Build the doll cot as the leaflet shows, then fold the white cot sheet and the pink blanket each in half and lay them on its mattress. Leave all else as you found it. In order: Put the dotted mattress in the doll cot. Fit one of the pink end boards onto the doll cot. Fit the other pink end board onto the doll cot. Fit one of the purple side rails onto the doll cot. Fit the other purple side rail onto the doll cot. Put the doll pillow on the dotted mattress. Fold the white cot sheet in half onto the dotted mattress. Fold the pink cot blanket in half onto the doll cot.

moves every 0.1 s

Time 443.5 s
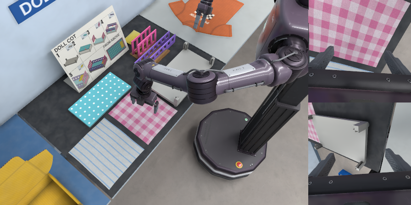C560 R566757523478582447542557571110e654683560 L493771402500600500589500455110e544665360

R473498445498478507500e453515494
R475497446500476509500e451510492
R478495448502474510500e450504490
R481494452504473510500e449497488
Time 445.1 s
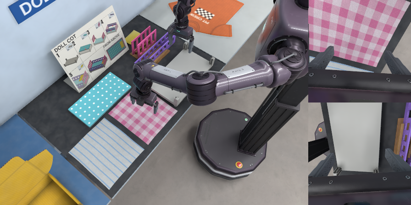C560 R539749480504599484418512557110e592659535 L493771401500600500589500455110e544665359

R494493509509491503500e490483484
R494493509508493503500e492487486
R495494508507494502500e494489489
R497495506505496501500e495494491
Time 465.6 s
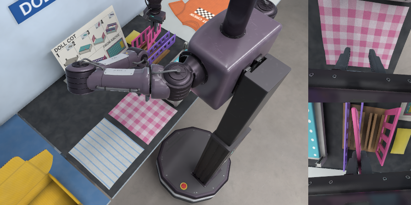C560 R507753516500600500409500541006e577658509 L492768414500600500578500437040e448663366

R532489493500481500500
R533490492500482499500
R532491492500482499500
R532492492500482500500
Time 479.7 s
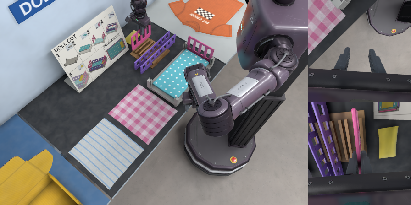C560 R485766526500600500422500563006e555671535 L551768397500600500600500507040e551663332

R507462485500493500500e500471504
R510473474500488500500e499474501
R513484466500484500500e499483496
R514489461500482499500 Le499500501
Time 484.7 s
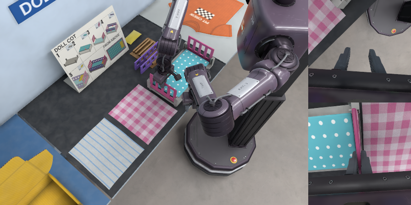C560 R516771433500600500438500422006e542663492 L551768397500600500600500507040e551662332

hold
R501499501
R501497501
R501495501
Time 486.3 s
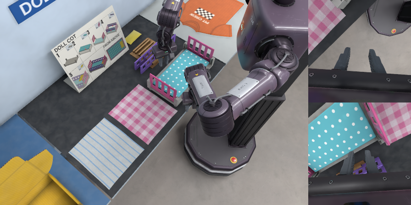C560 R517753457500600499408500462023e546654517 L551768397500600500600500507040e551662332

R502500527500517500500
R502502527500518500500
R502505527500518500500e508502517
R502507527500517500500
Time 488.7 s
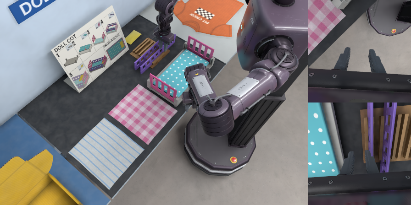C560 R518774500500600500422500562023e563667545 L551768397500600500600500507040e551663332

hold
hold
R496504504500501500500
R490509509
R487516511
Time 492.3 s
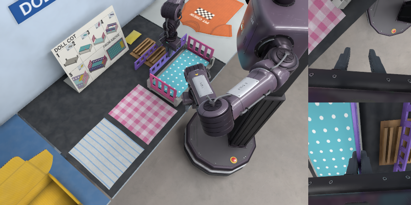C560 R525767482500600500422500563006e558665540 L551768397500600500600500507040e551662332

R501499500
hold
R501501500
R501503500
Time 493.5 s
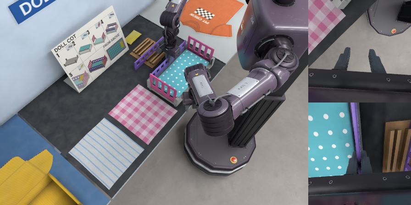C560 R525780483500600500422500563006e557672538 L551768397500600500600500507040e551662332

R501510500
R501505500
hold
hold
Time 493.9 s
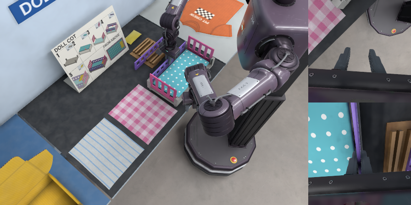C560 R525782482499600500422500563006e557673537 L551768397500600500600500507040e551662332

hold
R501501501500500500514
hold
R501500501
R501499501
hold
R501496500
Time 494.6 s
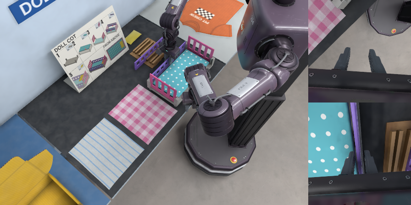C560 R525782483500600500422500563020e557673537 L551768397500600500600500507040e551662332

R502487500
R501478501e500488502
R498469505e502482505
R493465512e505480508
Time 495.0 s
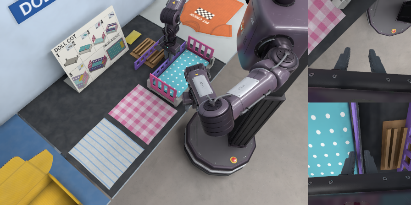C560 R524773483499600500422499563020e558668539 L551768397500600500600500507040e551662332

R484476527
R476492540500500499503
R472502545
R473505542500501500500
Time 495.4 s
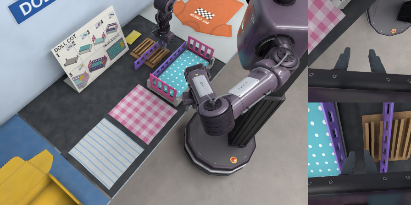C560 R514768499500600500422500563020e562664544 L551768397500600500600500507040e551662332

R483512528
R493517513500500501500
R498512504
hold
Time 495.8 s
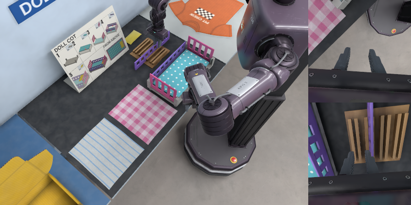C560 R509773507500600500423500563023e562667544 L551768397500600500600500507040e551662332

R502500499
R502500499
hold
hold
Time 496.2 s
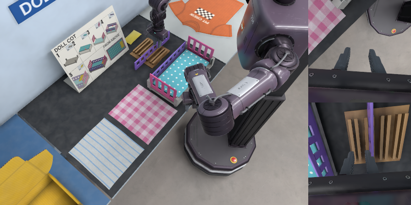C560 R509774507500600500423500563023e562667544 L551768397500600500600500507040e551662332

R495503504
R489508509
R487516511
R488521510e488509486
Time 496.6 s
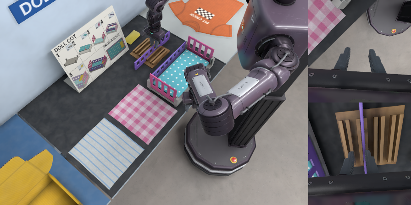C560 R504779511500600500423500563023e560669542 L551768397500600500600500507040e551662332

R493523506e490511487
R498521502
R502517500
R502511500
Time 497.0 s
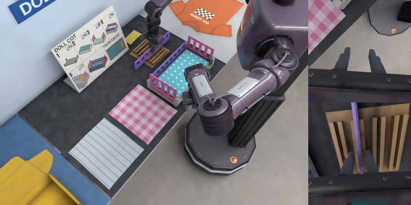C560 R503788512500600500423500563023e558674538 L551768397500600500600500507040e551662332

R501506500
hold
hold
R501499500500500500477
hold
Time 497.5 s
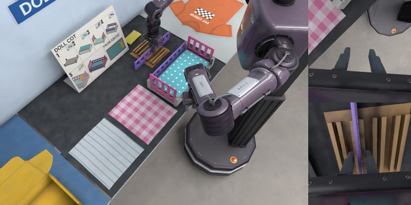C560 R503789512500600500423500563023e558675538 L551768397500600500600500507040e551662332

hold
hold
hold
hold
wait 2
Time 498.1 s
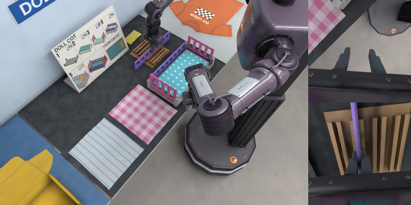C560 R503789512500600500422500563006e558675538 L551768397500600500600500507040e551662332

R501493500
R501485500
R501473499
R503464498
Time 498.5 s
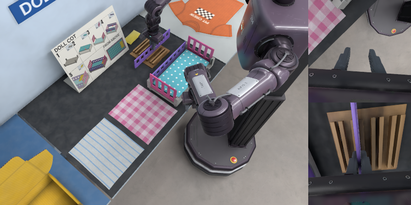C560 R503783512500600500423500563006e559672540 L551768397500600500600500507040e551662332

R510460491
R519462483e506480509
R525466476
R529469472
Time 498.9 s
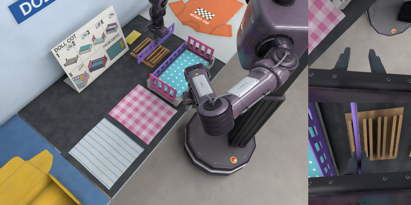C560 R510766505499600500423499563006e563663545 L551768397500600500600500507040e551662332

R530471470
R530472470
R530472470e499487498
R530472470e495479492
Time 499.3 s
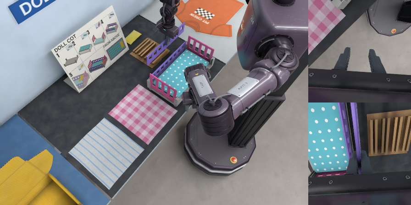C560 R523754492499600500423499563006e565658547 L551768397500600500600500507040e551662332

R530472469e494473490
R531471469e494473488
R531471470e494473485
R530471470e494473483
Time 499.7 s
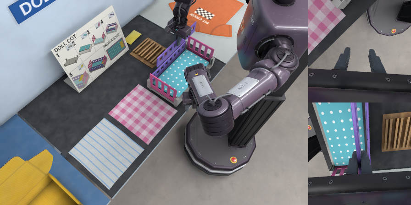C560 R536741479499600500423499563006e563646542 L551768397500600500600500507040e551662332

R530472470e495471481
R530472470e496470479
R531473469e494477478
R532477469e492484477
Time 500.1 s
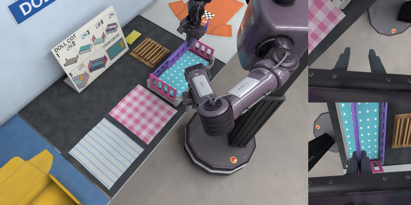C560 R549729465499600500423499563006e561634533 L551768397500600500600500507040e551662332

R532490469
R530507470
R521527479
R511542489
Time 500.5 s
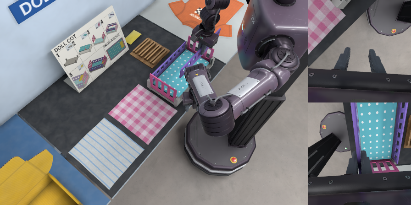C560 R561732453499600500422499563006e553634520 L551768396500600500600500507040e551662332

R504548497
R501549501
R501549502
R502548501
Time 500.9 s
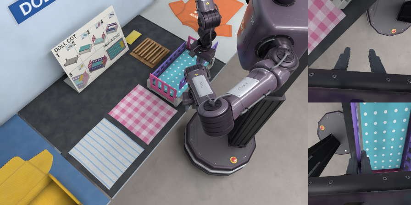C560 R562754452500600500423500563006e546649514 L551768397500600500600500507040e551662332

R502538501
R501525501
R500512501
hold
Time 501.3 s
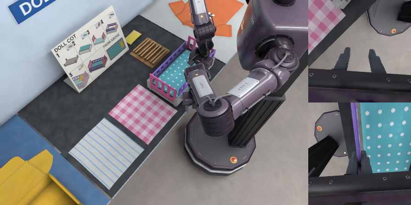C560 R562767452500600500422500563006e544658512 L551768397500600500600500507040e551662332

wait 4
R501500501
hold
hold
hold
R502500502
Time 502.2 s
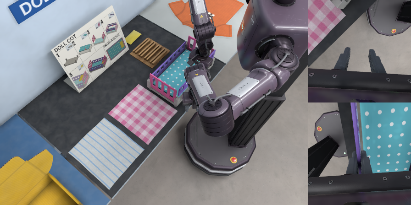C560 R562767452500600500423500563006e544658512 L551768397500600500600500507040e551662332

R502502502500499500500
R503505502
R503508502
R502510502
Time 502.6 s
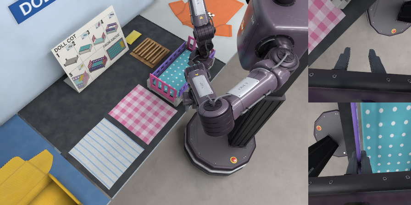C560 R563769453500600500422500562006e544660512 L551768397500600500600500507040e551662332

R501512501500500500500
R501517500e497509495
R502523502
R503522503
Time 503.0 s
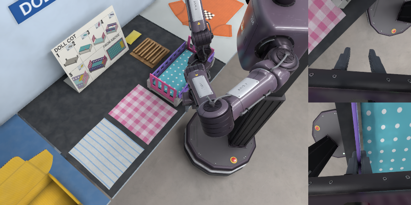C560 R562777452500600501422500562006e543664510 L551768396500600500600500507040e551662332

R504519504
R504520504
R503518504
hold
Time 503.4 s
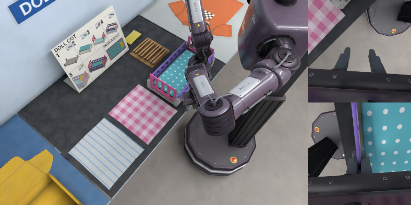C560 R562779452499600499422500562006e544667510 L551768397500600500600500507040e550662332

hold
R503512504
hold
R503508503
R502503502
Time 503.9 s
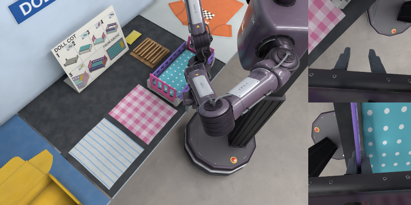C560 R562780452499600499422500563006e544667510 L551768397500600500600500507040e551662332

R501498501500500500500
R501495501499500501500
R500493500497500502500
R501492499497500502500
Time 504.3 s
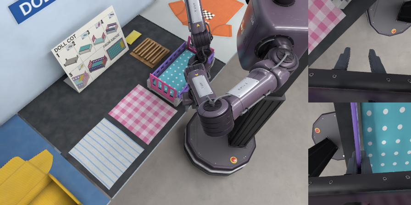C560 R562779452498600498422500563006e544666512 L551768397500600500600500507040e551662332

R501491499497500503500
R500492499497500503500
R500493500497500502500e501493507
R500495500498500502500
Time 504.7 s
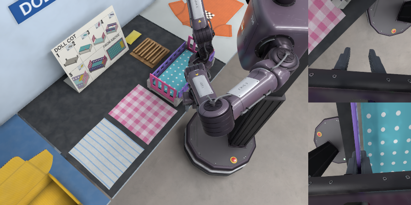C560 R562775452494600493422500563006e545664515 L551768397500600500600500507040e551662332

R501497501
R501498501499500501500
hold
hold
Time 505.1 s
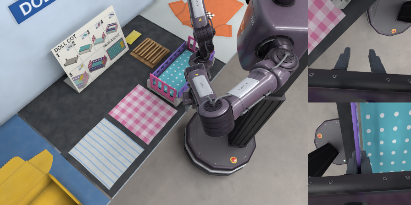C560 R561775452493599492422500563006e545663516 L551768397500600500600500507040e551662332

R501500500
hold
hold
R501501500499500500500
R501502500499500501500
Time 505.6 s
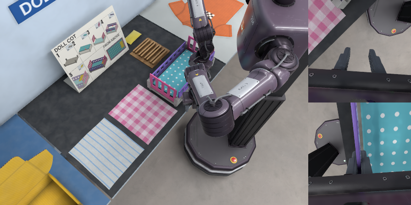C560 R562775452493599491422500563006e545664516 L551768397500600500600500507040e551662332

R501503500498500502500
R501505500498500502500
R501506500498500501500
R501508501498500501500e504511510
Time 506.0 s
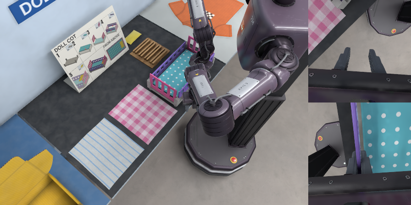C560 R562778452491599488422500562006e546666517 L551768397500600500600500507040e551663332

R501512501e505518510
R501515501e504518505
R501515501e504517503
R502512501e505516504
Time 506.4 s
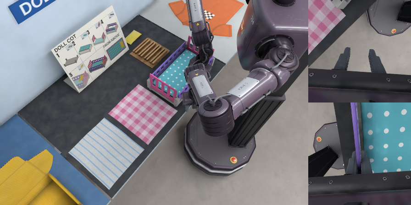C560 R562784452490599488422500562006e547673520 L551768397500600500600500507040e551662332

R502508501e505513504
R501504501e503507505
Re502503503
hold
